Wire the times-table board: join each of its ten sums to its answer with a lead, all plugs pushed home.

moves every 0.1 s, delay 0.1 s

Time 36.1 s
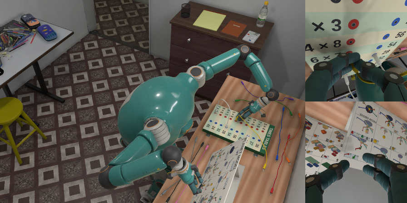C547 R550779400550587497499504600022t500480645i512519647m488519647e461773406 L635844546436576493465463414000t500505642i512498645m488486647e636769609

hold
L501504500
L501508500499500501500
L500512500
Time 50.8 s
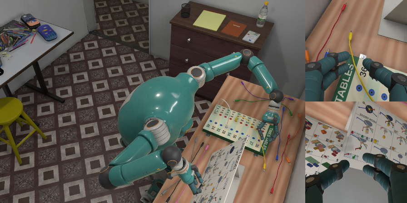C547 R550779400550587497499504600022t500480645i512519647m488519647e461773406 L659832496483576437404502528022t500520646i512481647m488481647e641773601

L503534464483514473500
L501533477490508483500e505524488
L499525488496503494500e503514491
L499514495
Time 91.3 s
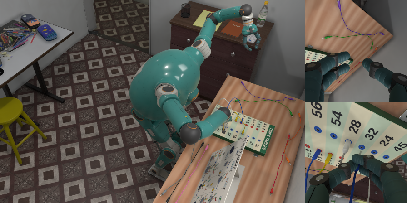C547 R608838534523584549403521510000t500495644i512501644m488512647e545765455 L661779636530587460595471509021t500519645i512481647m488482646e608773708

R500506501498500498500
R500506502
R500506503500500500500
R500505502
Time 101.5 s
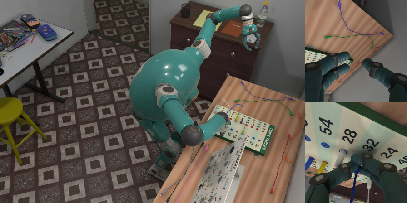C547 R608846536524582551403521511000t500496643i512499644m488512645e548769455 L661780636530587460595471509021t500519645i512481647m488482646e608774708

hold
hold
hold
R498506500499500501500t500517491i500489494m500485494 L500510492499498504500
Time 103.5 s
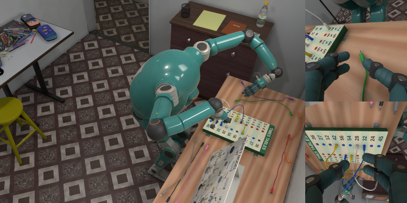C547 R594802508533588534417511554022t500480645i512519646m488519646e509758455 L655845599419554476505547588021t500519645i512481647m488482646e656775661

R483449474500531503500
R477462464501530502500 L500500500
R472475455501529501500
R468487450501529499500
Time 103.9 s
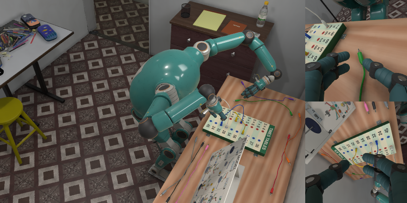C547 R585782494542589517449507586022t500480645i512519646m488519646e500758458 L654847599419553476504547588021t500519645i512481647m488482646e656777660

R466495447502528498500
R466499446502525497500e460524516
R467500448502522497500e467522516
R475501461501515498500e478516512
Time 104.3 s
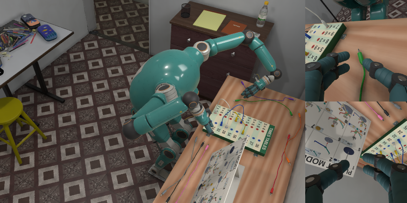C547 R570779471549587502487505599022t500480645i512519646m488519646e481768464 L654847599419554476504547588021t500519645i512481647m488482646e656777660

R485501476500508499500
R494500490500504500500
hold
R500500500
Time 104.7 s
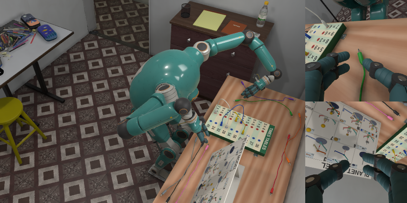C547 R564780462550586497500504600022t500480645i512519646m488519646e475773468 L654846599419554476505547588021t500519645i512481647m488482646e656777660

hold
L499501500t500497500i500503500m500503500
L494505499t500496499i500503499m500502499
L490509499t500497500i500503500m500502500
L489511500t500496499i500504499m500503499
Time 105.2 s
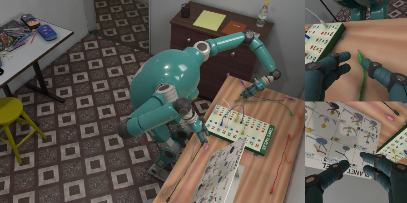C547 R564780462550587497499504600022t500480645i512519646m488519646e475773468 L652848599419554476505547588017t500517645i512483646m488483646e656777660

L490512500500501500500t500491497i500507498m500507498
L493512500t500499500i500501500m500501500
L495512500t500499501i500502501m500501501
L497510500t500500502i500502501m500501502
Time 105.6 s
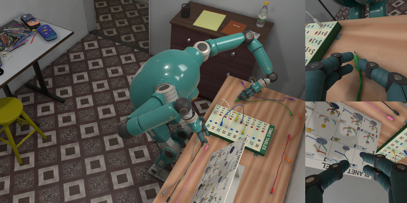C547 R564780462550587497499504600022t500480645i512519646m488519646e475773468 L649853599419554476505547588008t500512644i512487646m488487645e656779661

L499509500t500498501i500504500
L500507500t500496500i500505500m500504500
L501506500t500497501i500504500m500501500
L501506499t500503501i500504500
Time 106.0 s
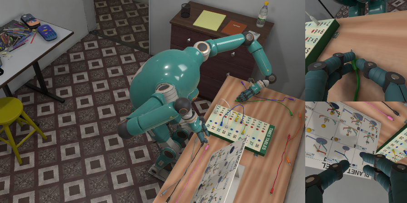C547 R564780462550587497499504600022t500480645i512519646m488519646e475772468 L648856599419553476505547588002t500508644i512491646m488487647e657781660

L500506499t500503501i500501500m500503499
Lt500498499i500504498m500509497
Lt500492497i500508496m500514495
Lt500488495i500511495m500517493
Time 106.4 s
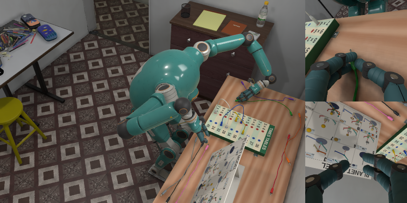C547 R564780462550587497499504600022t500480645i512519646m488519646e475772468 L648856599419553476505547588000t500505643i512494646m488486647e657781660

Lt500490495
R501500500 Lm500518493
hold
Lt500491495i500508496m500519492
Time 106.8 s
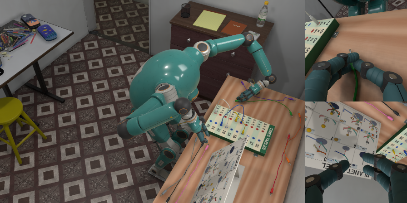C547 R564780462550587497499504600022t500480645i512519646m488519646e475772468 L648856599419553476505548588000t500503642i512497645m488486647e657781660

L501493499500500499500t500486492i500512493m500523489
L501477499498501497500t500485492i500513493m500524489
L501458496489506491500t500488493i500510495m500519491e490474516
L503448493479511482500t500494497i500504498m500514494
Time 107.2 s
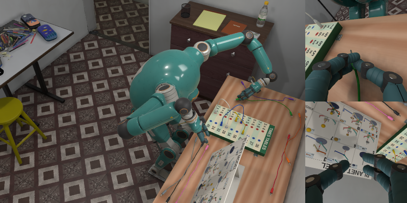C547 R564780462550587497499504600022t500480645i512519646m488519646e475773468 L648850599420555476509550586000t500504643i512499644m488488647e656778662

L507451485474514475500t500496499i500502500m500512496
L512462477473516472500t500494498i500503499m500513495
L517474470474518471500t500494498m500512496
L520485465475520471500t500491495i500505497m500513494
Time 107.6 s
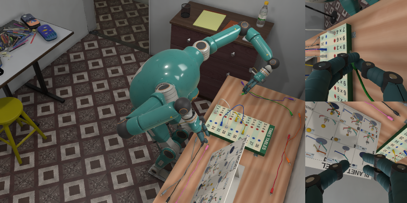C547 R564780462550587497499504600022t500480645i512519646m488519646e474772468 L653831590438571467549568555000t500505644i512498645m488488647e650768670

L520493463477521469500t500489494i500507496m500515493
L521497463479521468500t500487492i500509495m500517492e505496487
L521499463481522467500t500485492i500510495m500519491
L520501462483522467500t500483491i500511494m500521490
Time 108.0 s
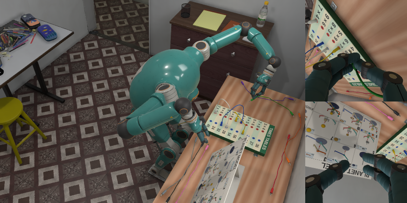C547 R564780462550587497499504600022t500480645i512519646m488519646e475772468 L663828574462582457588546511000t500504643i512499644m488488647e652766666

L513505458486522467500i500511494
L503512454489522466500t500483491i500512494m500522490
L493516448491518471500m500522489
L487518443494513479500t500483490e511499457
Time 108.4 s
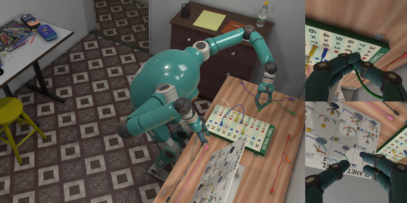C547 R564780462550587497499504600022t500480645i512519646m488519646e475772468 L667831554488585448596497473000t500504643i512499644m488488647e655766658

L487516452497508488500
L491511467
L496506484
L499503495500499500500t500489494i500507496m500517492
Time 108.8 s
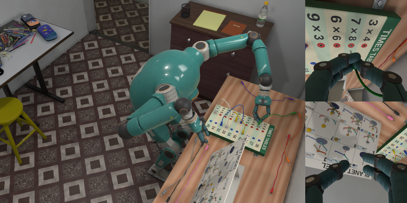C547 R564780461550587497499504600022t500480645i512519646m488519646e475773467 L663837536495584445591481464000t500504643i512499644m488488647e659767641

Lt500495498i500502499m500513495
hold
L500500501
Lm500512495
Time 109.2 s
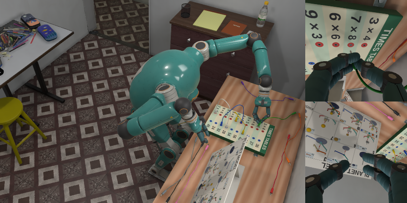C547 R564780462550587497499504600022t500480645i512519646m488519646e475773467 L662837535496584445592481465000t500505644i512498645m488488647e659767639

L500501500500500498500
L499504500501500493500
L498506500502500490500
L498507499501500493500
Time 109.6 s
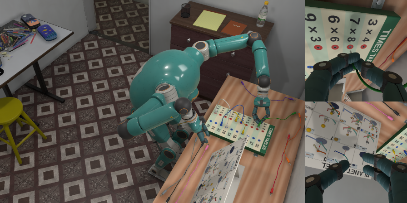C547 R564780462550587497499504600022t500480645i512519646m488519646e475773467 L662839535502584446590475464000t500505644i512498645m488488647e659766639

L498507498501500497500
L499507498
L499505498500500499500
L500505499
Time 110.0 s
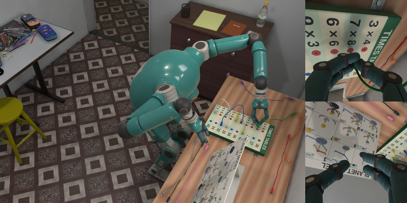C547 R564780462550587497499504600022t500480645i512519646m488519646e475773467 L662841534506585447589471464000t500505644i512498645m488488647e659766636

L500505500
hold
hold
hold
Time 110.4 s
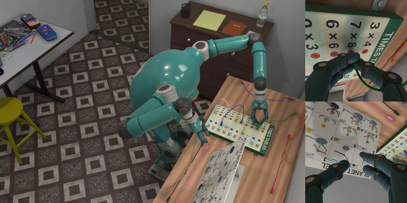C547 R564780462550587497499504600022t500480645i512519646m488519646e475773467 L662843534506584447589471464000t500505644i512498645m488488647e659767636

L500504500
L500508500501500501500
L500511501502500501500
L499514502503499501500t500491495i500505497m500514494
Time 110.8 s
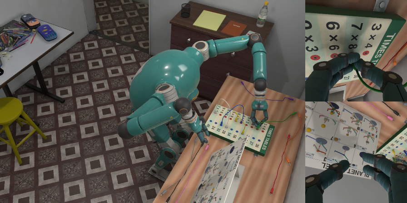C547 R564780462550587497499504600022t500480645i512519646m488519646e475773467 L662844534506585447589472464000t500505644i512498645m488488647e659767636

L500514502503499501500t500488494i500507496m500516493
L500513503503499502500t500486493i500509496m500517493
Lt500484492i500510495m500518492
Lt500481489i500511494m500519491
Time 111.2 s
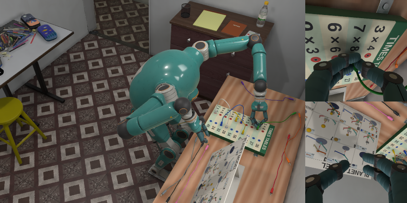C547 R564780462550587497499504600022t500480645i512519646m488519646e475773467 L661846534505586449590473464000t500505643i512500644m488489647e660768635

Lt500480489i500511494m500520491
hold
L500511503t500485493i500508496m500515494
L500506502501500500500t500495498i500503499m500505499
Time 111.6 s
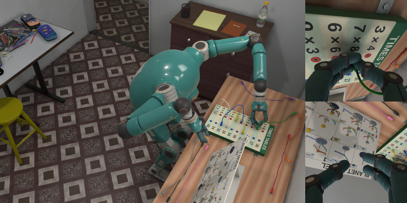C547 R564780462550587497499504600022t500480645i512519646m488519646e475773467 L661846534505586449590473464000t500505643i512501644m488489646e660768635

L500501500500500500500t500501500i500499500m500499500e499495498
L500500500t500502500i500498500m500498500e499495497
L500500500t500503499i500497499m500497499e500500499
L500500501t500504500i500496500m500497500
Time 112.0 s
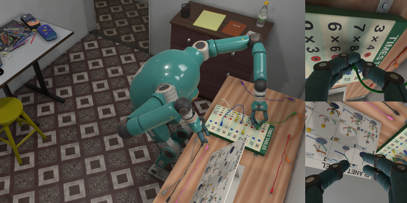C547 R564780462550587497499504600022t500480645i512519646m488519646e475772468 L661845534505586448590473464000t500507644i512499644m488487647e659767635

L500499503t500510501i500486501m500491499
L500495505t500510502i500485502m500494500
L500492508t500508502i500488502m500497500
L499489510t500505501i500493502
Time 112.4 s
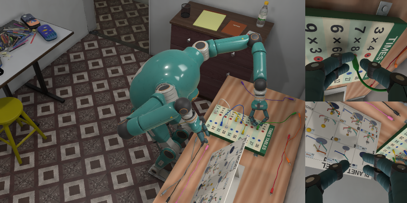C547 R564780462550587497499504600022t500480645i512519646m488519646e475773468 L661844536505586448590473464016t500516645i512486645m488481646e659767636

L499488512t500506500i500493501m500497500
L499487513t500513500i500486501m500489500
L498488513t500520500i500479500m500481500
L498490510t500525500i500474500m500475500
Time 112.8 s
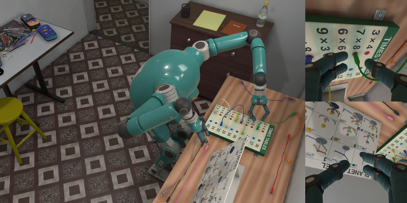C547 R564780462550587497499504600022t500480645i512519646m488519646e475773468 L661839541505586448590473464029t500523645i512478647m488478647e658764642

L499492508t500519500m500480500
L500493507t500512500
L499494506
L499495505
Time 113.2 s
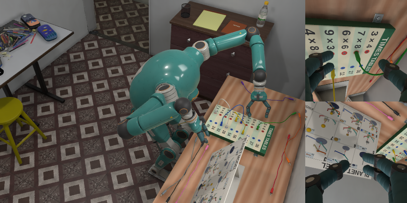C547 R564780462550587497499504600022t500480645i512519646m488519646e475773468 L660835545505586448590473464078t500548645i512453647m488453647e657763647

L500496505
L500496504
L500497503
L500497503
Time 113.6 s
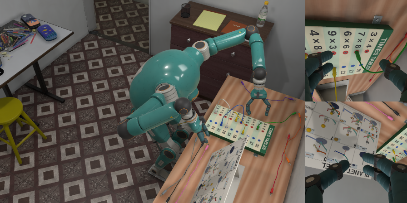C547 R564780462550587497499504600022t500480645i512519646m488519646e475773468 L660833547505586449590473464080t500549645i512453647m488452647e656762649

L500497502
L499498502
L499497503
L500494506
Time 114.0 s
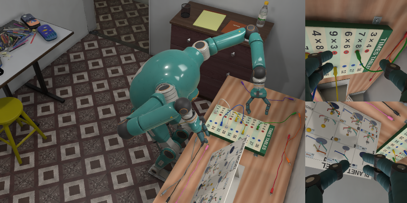C547 R564780462550587497499504600022t500480645i512519646m488519646e475773468 L660832548505586449590473464080t500549645i512453647m488452647e656761651

L499490510e495493511
L498486515
L498482518
L498480520
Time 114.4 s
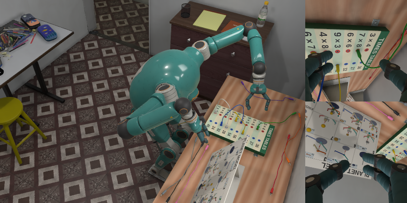C547 R564780462550587497499504600022t500480645i512519646m488519646e475772468 L660827553505586449590473465080t500549645i512453647m488452647e654759656

L497479521
L498481519
L499484516
L499489512
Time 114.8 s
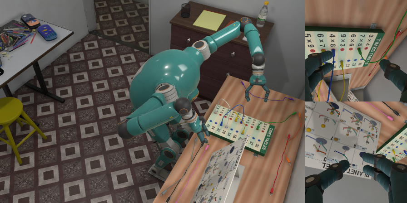C547 R564780462550587497499504600022t500480645i512519646m488519646e475772468 L659818562505585448590473465080t500549645i512453647m488452647e649757666

L499492508
L499496504
hold
L500500500
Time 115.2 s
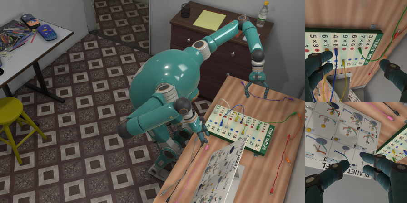C547 R564780462550587497499504600022t500480645i512519646m488519646e475772468 L658815565505586449590473464080t500549645i512453647m488452647e647757670

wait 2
B504495500
B510488500
B517480500
B522474500
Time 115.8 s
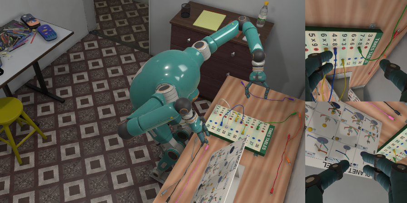C547 R565779460550587496499505600022t500480645i512519646m488519646e475772465 L659815563505585448590473465080t500549645i512453647m488452647e648757667

B525471500
B524471500
B522474500
B517480500
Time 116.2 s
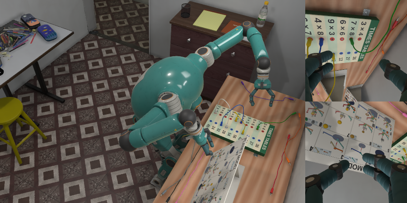C547 R568780443550587497499504600022t500480645i512519646m488519646e478772449 L662815547505586449590474464080t500549645i512453647m488452647e651757651

B511487500
hold
hold
L500498502t500498500i500501500m500501500 B500500500
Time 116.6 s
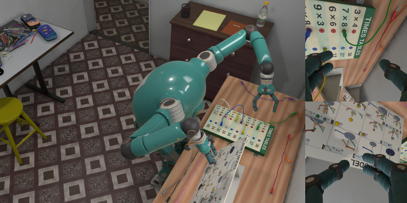C547 R570780434550587497499504600022t500480645i512519646m488519646e480772441 L664815538505586449590474464080t500549645i512453647m488452647e652757643

L504488503502501498500t500490500i500509500m500509500
L511478503505503495500t500487500i500512500m500512500
L525472510511507489500i500512500m500512500
L539472517517511483500t500489500i500512500m500512500
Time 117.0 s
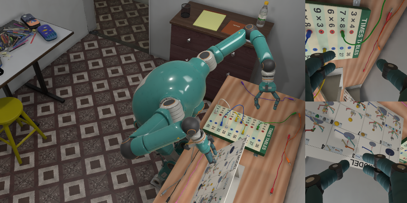C547 R570780435550587497499504600022t500480645i512519646m488519646e480772441 L665811539506587450589472463071t500544646i512457647m488456647e652756643

L547480519522514481500t500489500i500512500m500512500
L550491518525515480500t500488500i500512500m500512500e506489476
L550498518527515481500t500488500i500512500m500512500e506489473
L549503519529515482500t500494499i500505499m500505499e507493472
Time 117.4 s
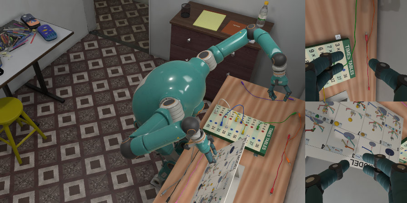C547 R570780435550587497499504600022t500480645i512519646m488519646e480772441 L686801548525594476569466436039t500528646i512473647m488472647e654751635

L547512518530516483500t500497500i500503500m500503500e508498472
L545520516531516484500t500495499i500504499m500504499e509502471
L539531514532514486500t500487496i500510497m500510497e510506468
L532542511532513488500t500498500i500502500m500502500
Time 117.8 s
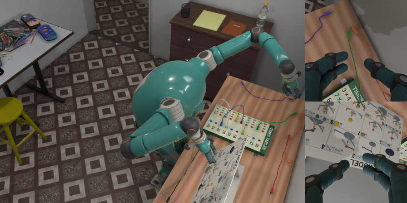C547 R570780435550587497499504600022t500480645i512519646m488519646e480772441 L707805556546588509544486411025t500521645i512479646m488479646e657749623

L523552508533513490500t500493498i500506499m500506499
L516559505532512491500t500506502i500496502m500497502
L512563504529509493500
L509561504525507495500e507536456
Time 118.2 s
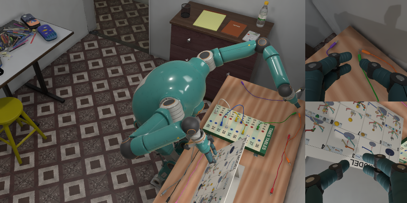C547 R570780435550587497499504600022t500480645i512519646m488519646e480772441 L718822560561571535529521406013t500514644i512485645m488484645e662758606

L506546503515504497500
L504528503505502499500m500499500
L502513502
L501504501500500500500
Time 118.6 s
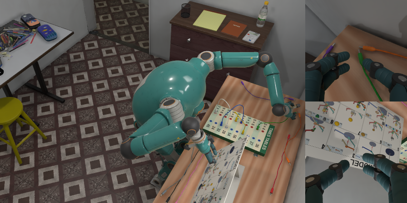C547 R570780435550587497499504600022t500480645i512519646m488519646e480772441 L722846562569554548523546415022t500520645i512481647m488481647e664770593

hold
L500500500
L501501500t500497500i500503500m500503500
L505505503500501500500t500497499i500503499m500503499
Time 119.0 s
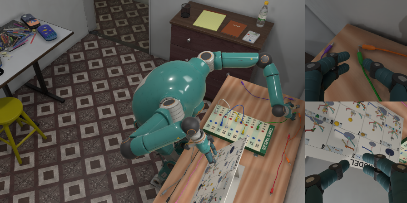C547 R570780435550587497499504600022t500480645i512519646m488519646e480772441 L722847562569554548523547415022t500520645i512481647m488481647e664771593

L510509505500502500500t500498500i500503500m500503500
L511511506500502500500t500496499i500504499m500504499
L510512505500502500500t500491497i500507498m500508498
L507511504t500499500i500501500m500502500
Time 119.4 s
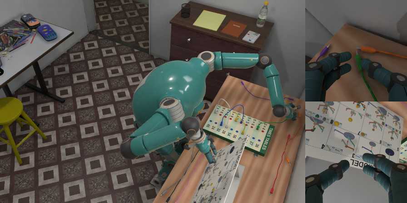C547 R570780435550587497499504600022t500480645i512519646m488519646e480772441 L726851564570554547521547414014t500516645i512485646m488485646e665773594

L504511502500501500500t500496499i500504499m500504499
L502510501t500500502i500502501m500502501
L501508500m500503501
L500507500t500505502i500502501m500498501
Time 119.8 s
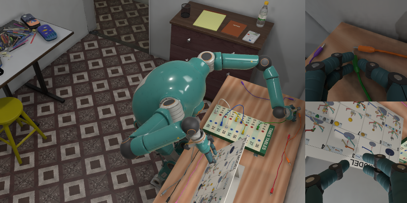C547 R569780435550587497499504600022t500480645i512519646m488519646e480772441 L728855565571554546520547414005t500511644i512489646m488489646e665776593

L500508501i500504501
L500509502
L499509502i500505500
Lt500503502i500502499m500504499
